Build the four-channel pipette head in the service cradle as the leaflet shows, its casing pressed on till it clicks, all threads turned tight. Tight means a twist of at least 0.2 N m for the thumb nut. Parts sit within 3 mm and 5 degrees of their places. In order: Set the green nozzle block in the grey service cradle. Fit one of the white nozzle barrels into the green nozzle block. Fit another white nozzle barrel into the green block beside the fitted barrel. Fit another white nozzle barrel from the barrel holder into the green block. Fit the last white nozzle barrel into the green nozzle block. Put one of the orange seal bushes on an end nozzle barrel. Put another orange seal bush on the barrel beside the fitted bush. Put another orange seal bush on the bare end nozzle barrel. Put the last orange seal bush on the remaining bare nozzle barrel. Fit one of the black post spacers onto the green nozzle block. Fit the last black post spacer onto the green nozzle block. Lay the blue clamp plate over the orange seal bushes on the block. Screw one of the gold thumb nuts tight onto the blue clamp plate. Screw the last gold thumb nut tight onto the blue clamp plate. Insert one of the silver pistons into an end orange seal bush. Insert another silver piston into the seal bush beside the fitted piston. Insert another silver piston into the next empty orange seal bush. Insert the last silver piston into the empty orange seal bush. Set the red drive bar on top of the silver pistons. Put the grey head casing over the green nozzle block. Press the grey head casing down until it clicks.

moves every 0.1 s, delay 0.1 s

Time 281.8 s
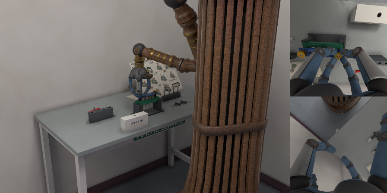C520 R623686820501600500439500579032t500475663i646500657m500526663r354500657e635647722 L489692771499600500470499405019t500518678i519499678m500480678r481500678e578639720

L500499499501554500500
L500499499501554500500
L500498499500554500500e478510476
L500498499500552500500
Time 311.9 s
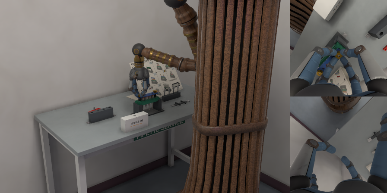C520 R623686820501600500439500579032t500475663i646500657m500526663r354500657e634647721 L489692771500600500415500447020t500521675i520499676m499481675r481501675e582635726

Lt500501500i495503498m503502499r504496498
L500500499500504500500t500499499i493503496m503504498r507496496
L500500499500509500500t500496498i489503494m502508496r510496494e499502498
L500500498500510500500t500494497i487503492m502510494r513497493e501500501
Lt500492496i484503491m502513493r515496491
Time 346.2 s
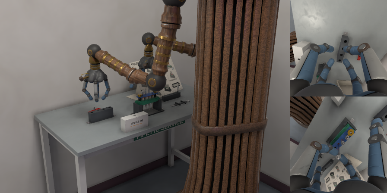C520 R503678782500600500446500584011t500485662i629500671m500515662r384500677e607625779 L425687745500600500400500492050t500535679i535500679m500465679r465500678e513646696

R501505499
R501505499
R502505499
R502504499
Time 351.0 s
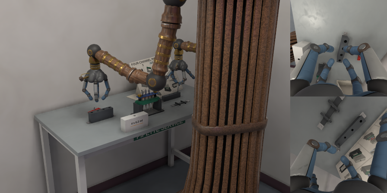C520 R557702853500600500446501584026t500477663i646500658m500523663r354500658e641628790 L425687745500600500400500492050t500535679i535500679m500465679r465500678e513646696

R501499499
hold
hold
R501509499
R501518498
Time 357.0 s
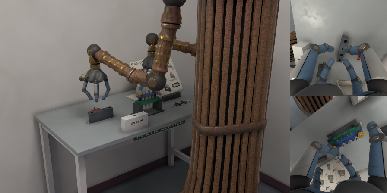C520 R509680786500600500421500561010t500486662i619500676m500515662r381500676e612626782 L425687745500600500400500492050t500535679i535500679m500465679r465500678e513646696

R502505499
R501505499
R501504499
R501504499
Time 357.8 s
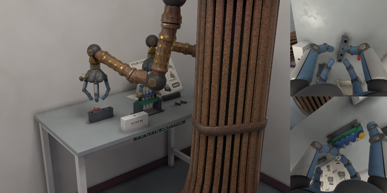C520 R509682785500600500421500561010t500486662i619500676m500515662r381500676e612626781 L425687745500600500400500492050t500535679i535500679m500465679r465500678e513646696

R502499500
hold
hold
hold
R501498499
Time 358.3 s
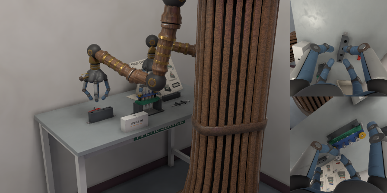C520 R509682786500600500421500561010t500485662i619500676m500515662r381500676e613626781 L425687745500600500400500492050t500535679i535500679m500465679r465500678e513646696

R501497499
R502497499500500501500
R503499498
R503501498500500501500
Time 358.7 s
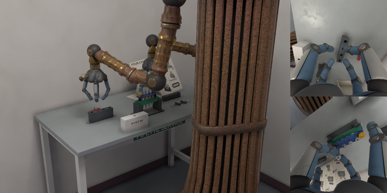C520 R509682785499600500421499561010t500485662i619500676m500515662r381500676e613627781 L425687745500600500400500492050t500535679i535500679m500465679r465500678e513646696

R502503498
R501505499
R501505499
R501498499
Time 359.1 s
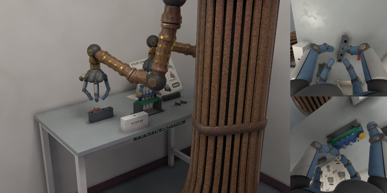C520 R509683785498600500421499561010t500486661i619500676m500515661r381500676e614627781 L425687745500600500400500492050t500535679i535500679m500465679r465500678e513646696

hold
hold
hold
hold
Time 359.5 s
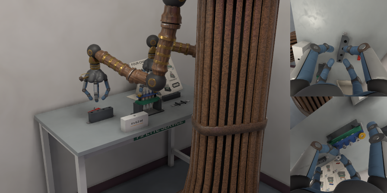C520 R509682785499600500421499561010t500485662i619500676m500515662r381500676e614627781 L425687745500600500400500492050t500535679i535500679m500465679r465500678e513646696

hold
hold
R501498499
R501497500
R501498501
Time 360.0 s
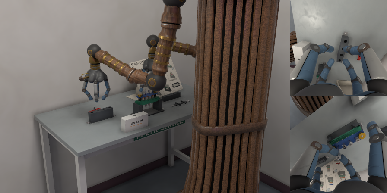C520 R509682785499600500421499561010t500485662i619500676m500515662r381500676e614627781 L425687745500600500400500492050t500535679i535500679m500465679r465500678e513646696

R501499502
R501502501
R501504500
R501505499
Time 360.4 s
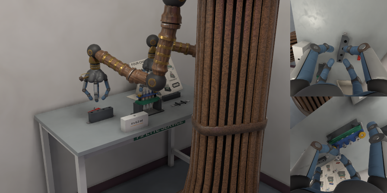C520 R509683786499600500421499561011t500485662i619500676m500515662r381500676e614627781 L425687745500600500400500492050t500535679i535500679m500465679r465500678e513646696

hold
hold
hold
R501501499
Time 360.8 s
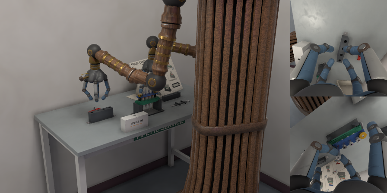C520 R509684786499600500421499561011t500485662i619500676m500515662r381500676e614627781 L425687745500600500400500492050t500535679i535500679m500465679r465500678e513646696

R501509499
R502518499
R502521499
R501518500
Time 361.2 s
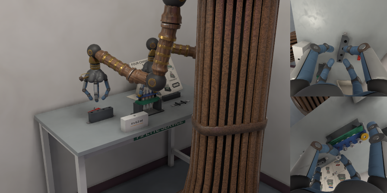C520 R509689786499600500421499561011t500485662i619500676m500515662r381500676e614628779 L425687745500600500400500492050t500535679i535500679m500465679r465500678e513646696

R501510500501500501500
R502503499
hold
hold
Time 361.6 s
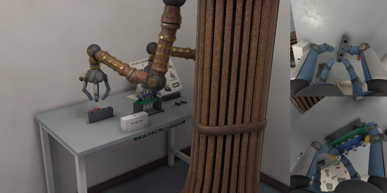C520 R509693786498600500421498561010t500485662i619500676m500515662r381500676e615629778 L425687745500600500400500492050t500535679i535500679m500465679r465500678e513646696

Lt500501500i501500501r500500501
Lt500511504i516500505m500489503r484500505
Lt500535507i550500507m500465506r460500507
Lt500557504i578500496m500441503r413500492
Lt500556497i584500480m500438497r411500478
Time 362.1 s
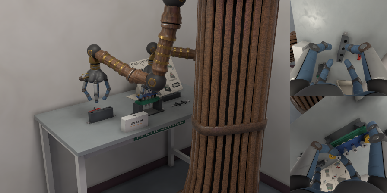C520 R509693786498600500421498561010t500485662i619500676m500515662r381500676e615629778 L425687745500600500400500492095t500558685i566500686m500444684r438500686e513646696

Rt500506496i499500500m500489492r501500500 Lt500541493m500457493r443500480
Lt500521494i527500486r469500481
Lt500509497i515500489r485500489
Ri497500501r502500501 Li511500492r490500492
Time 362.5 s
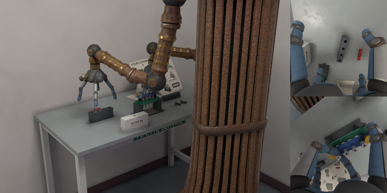C520 R509693786498600500421498561011t500485662i618500676m500515662r382500676e615629778 L425687745500600500400500492195t500610679i635500666m500391679r360500663e513646696

Lt500499500i509500493
Rt500505497i499500500m499491494 Lt500492500i505500496m500503500
Rt500502499i501500500m500497498r499500500 Lt500486500m500509500
R501499499500499500500t500499500i502500499m500501500r498500499 Lt500488500m500512500
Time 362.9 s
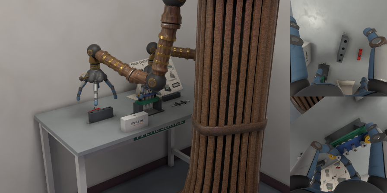C520 R509693786498600500421498561011t500485662i616500677m500515662r384500677e615629778 L425687745500600500400500492193t500605679i645500659m500392679r354500658e513646696

Rt500499500m500501500r499500499 Lt500491500m500512500
Rt500498499m500501499 Lt500494500m500512500
Rt500498499m500502499 Lt500496500m500512500
R502497500t500494500i506500497m500506500r494500497 L501498499t500495500m500512500
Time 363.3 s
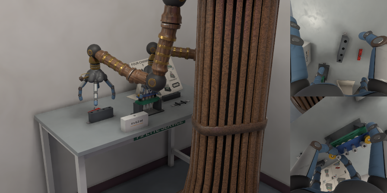C520 R509693786498600500420499560015t500483662i617500676m500518662r383500676e614629778 L425687745500600500400500492165t500593679i645500659m500408679r354500657e513646696

R503487500i517500491r485500491 L501493501500498500500t500494500m500512500
R506477502500501500500i520500488m500504501r480500488 L501490503500494500500t500493500m500512500
R517479508i518500488r481500487 L499495507500488500500t500492500m500512500
R529487515t500499500i512500490r486500490e521506504 L498502511500482500500t500492500m500512500
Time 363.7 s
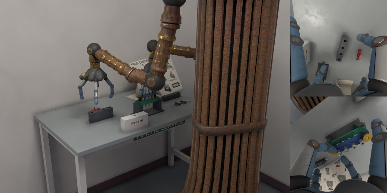C520 R511687787498600500421498561026t500478663i634500667m500523663r366500667e617629779 L425684747500600500401500486143t500585679i645500659m500423679r354500657e510646695

R540494521i508500493r492500493e531510501 L497508516500476500500t500492500m500512500
R548499525i505500496r495500496e536513496 L496512519500471500500t500492500m500512500e486496499
R551501527 L495514519501469500500t500492500m500512500e485496499
R551501527i501500499 L495514519501469501500t500492500m500512500e486496501
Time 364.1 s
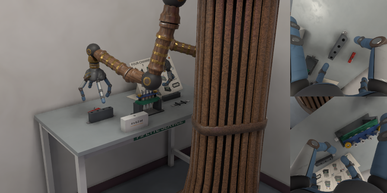C520 R528685797497600500421498561027t500477663i646500658m500523663r355500658e633635776 L423689754500600500414500449118t500575679i645500659m500437679r354500657e505644696

R551501527500500498500 L495513519500469501500t500489500m500512500e484495500
R551502527 L496513520501469500500t500488500m500512499e483494501
R552502527i501500499 L495513520501469500500t500488500m500512494e481494500
R552501527 L495514520501469501500t500488500m500512490e482494502
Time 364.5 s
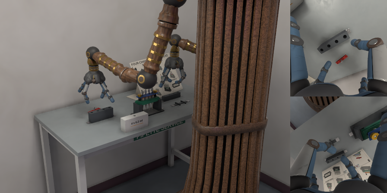C520 R550685808498600500421498561027t500477663i645500658m500523663r354500658e647641769 L420696763500600500447500415090t500562679i645500659m500452678r354500657e497642696

R552501527 L495513520501468501500t500488500m500511488e481493503
R552502527 L495513520501468500500t500488497m500512490e479491503
R550502526500500498500 L496513519501469500500t500488492m500511494e476489501
R547501525 L496513519501469500500t500489490m500510497e477489502
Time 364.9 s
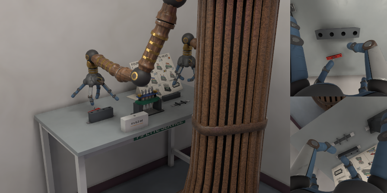C520 R572686820498600500421498561027t500477663i646500657m500523663r354500658e655644760 L418702772500600500492500400059t500546677i645500659m500467665r354500657e488638697

R540501521 L495513519501469501500t500490488e478489505
R530501515 L495514520501469501500t500488491m500506499e478489508
R517500507501500498500 L495514520501469500500t500490495e479489511
L496513520501469500500t500493498m500503500e479488512
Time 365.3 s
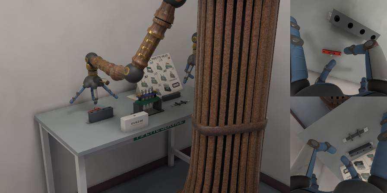C520 R587686828499600500421499561027t500477663i646500657m500523663r354500658e658645757 L415709781500600499539500408035t500531664i645500659m500476663r354500657e479634700

R501500499 L496512518501471500500t500496499e479487510
L496511515501475500500t500496500e483489511
L498512510501482500500t500496500e488492510
L500513507501489501500t500496498i500500499m500506496r502500502e490493507
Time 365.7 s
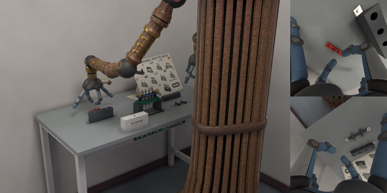C520 R587686828500600500421500561027t500477663i646500657m500523663r354500658e658645757 L413715789500600500572499431027t500525663i645500659m500478663r354500657e472629705

L500508502501495501500t500498500i501500499m499500500r500501500
Li503500497m500499501r500501500
L501499499500500500500m500497502r500500499
hold
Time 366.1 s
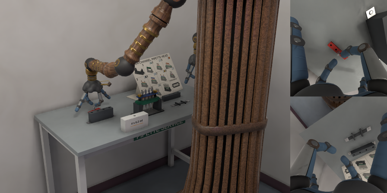C520 R587686828500600500421500561027t500477663i646500657m500523663r354500658e658644757 L413718790500600500577500436023t500522663i643500660m500479663r355501659e471628705

Lr497500497
Lr497500497
Lr497500497
Lr497500497
L502499499r497500497
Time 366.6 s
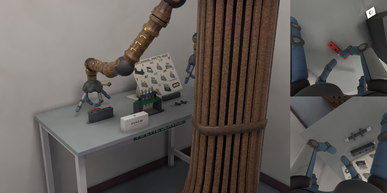C520 R587686828500600500421500561027t500477663i646500657m500523663r354500658e658644757 L413718790500600500577500436024t500522663i643500660m500478663r359500662e471628705

L501506500r497500497
L501513500501500500500
L501516500r497500497
L501514500r497500497
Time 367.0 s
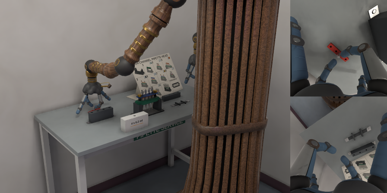C520 R587686828500600500421500561027t500477663i646500657m500523663r354500658e658644757 L413723791500600500577500436024t500522663i643500660m500478663r361500664e471628707

L501508499
hold
L501498499r494500495
hold
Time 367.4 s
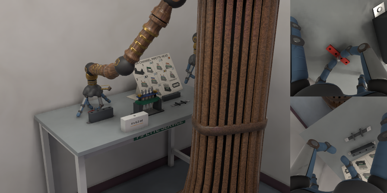C520 R587686828500600500421500561027t500477663i646500657m500523663r354500658e658644757 L413726791500600500577500436024t500522663i643500660m500478663r363500665e471628707

hold
Lr495500496
Lt500495500i503500498m500505500r494500494
hold
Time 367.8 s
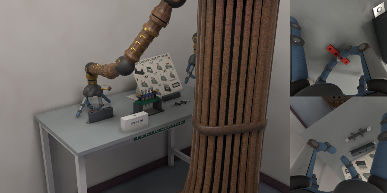C520 R587686828500600500421500561027t500477663i646500657m500523663r354500658e658644757 L413726791500600500577500436022t500521663i644500659m500479663r358500661e471628707

Lt500495500m500505500
Lt500495500m500505500
Lt500495500m500505500
Lt500495500m500506500
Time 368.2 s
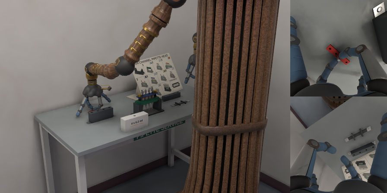C520 R587686828500600500421500561027t500477663i646500657m500523663r354500658e658644757 L413726791500600500577500436009t500514663i646500657m500485663r360500662e471628707

Lt500495500m500506500
Lt500498498i499500501m500503497
Lt500496496i494500505m500507493r498500498
Lt500493493i492500506m500512489r502500502
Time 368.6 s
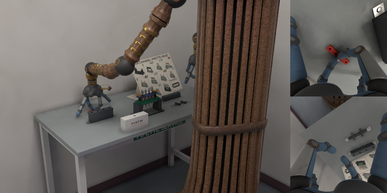C520 R587686828500600500421500561027t500477663i646500657m500523663r354500658e658644757 L413726791500600500577500436006t500512663i644500659m500487663r360500663e471628707

Li492500506r505500504
Lt500493495i492500506m500512492r506500504
L503493499i492500505r506500504
L508484498i492500505r506500504
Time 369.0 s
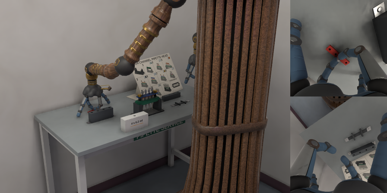C520 R587686828500600500421500561027t500477663i646500657m500523663r354500658e658644757 L413725791500600501577500436004t500512662i634500667m500488662r367500668e471628707

L518477497500501500500i492500505r508500505
L531476496500502500500i493500504m500511492r508500505
L541476495500503500500i493500504e526517485
L546476494499504500500i493500504r504500502e530518487
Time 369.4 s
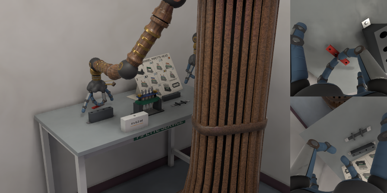C520 R587686828500600500421500561027t500477663i646500657m500523663r354500658e658645757 L425715789500600501575501434005t500512662i625500672m500488663r375500673e479634699

L548475494499504500500
L548475494499504499500i494500503r503500501
L548475494499504499500i494500503r503500501
L548476494499503499500r504500502
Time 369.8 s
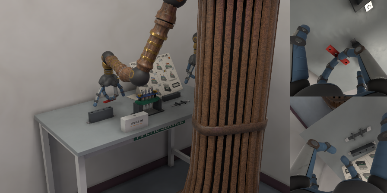C520 R587686828500600500421500561027t500477663i646500657m500523663r354500658e658645758 L445704787499600501571501430005t500512662i618500676m500488663r380500675e494641694

L548476494499503499500r504500502e533512497
L548475494499504499500e530509497
L549475494499504499500e521505493
L548475493499504499500e510502489
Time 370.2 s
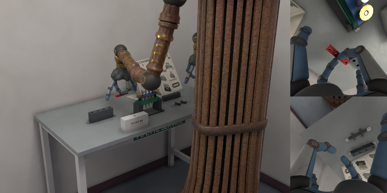C520 R587686828500600500421500561027t500477663i646500657m500523663r354500658e658644758 L465694785499600502567502426004t500512662i615500677m500488663r383500677e507645690

L548476492499504499500e503500489
L548476493499504499500e501499491
L547476494499504499500e500499495
L545476494499503499500e498499497
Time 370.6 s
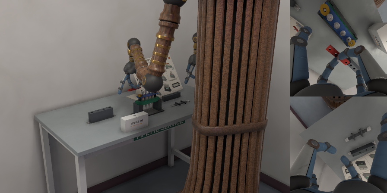C520 R587686828500600500421500561027t500477663i646500657m500523663r354500658e658645758 L485683782499600502563502422004t500512662i615500677m500488663r383500677e507644684

L542480495499503499500e488496497
L535487495499503499500e481494497
L525497496499502499500e480493497
L515508497e483494496
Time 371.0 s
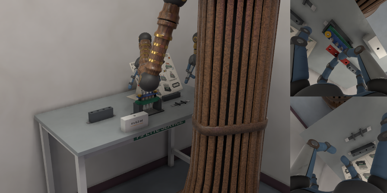C520 R587686828500600500421500561027t500477663i646500657m500523663r354500658e658645758 L500677781499600501560501420004t500512662i615500677m500488663r383500677e500641682

L507513498e491496496
hold
L502501499
hold
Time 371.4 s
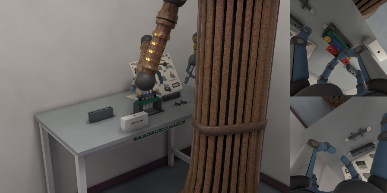C520 R587686828500600500421500561027t500477663i646500657m500523663r354500658e658644758 L501681780500600500560501420004t500512662i615500677m500488663r383500677e498640680

hold
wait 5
L501501499500501500500
L501502498
L501503498
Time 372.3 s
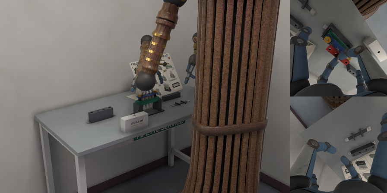C520 R587686828500600500421500561027t500477663i646500657m500523663r354500658e658645758 L501682780500600500560500420004t500512662i615500677m500488663r383500677e497640680

L500504499
L500505499
L501505499
L501505499
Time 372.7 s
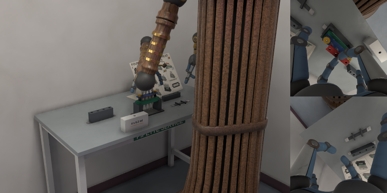C520 R587686828500600500421500561027t500477663i646500657m500523663r354500658e658645758 L501684780500600500560500420004t500512662i615500677m500488663r383500677e497640679

L502505500
L502504499
hold
hold
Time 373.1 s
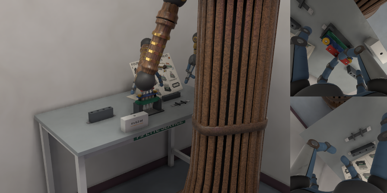C520 R587686828500600500421500561027t500477663i646500657m500523663r354500658e658645758 L501686780500600500560500420004t500512662i615500677m500488663r383500677e497640678

hold
hold
hold
hold
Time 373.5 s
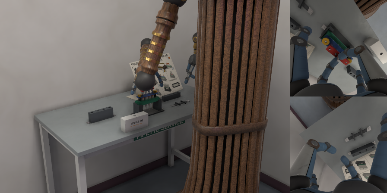C520 R587686828500600500421500561027t500477663i646500657m500523663r354500658e658645758 L501686780500600500560500420004t500512662i615500677m500488663r383500677e497640678

hold
Lt500496497m500506496
L501499500500499500500t500500499m500501500
Lt500501500m500499500
Lt500502500m500499500
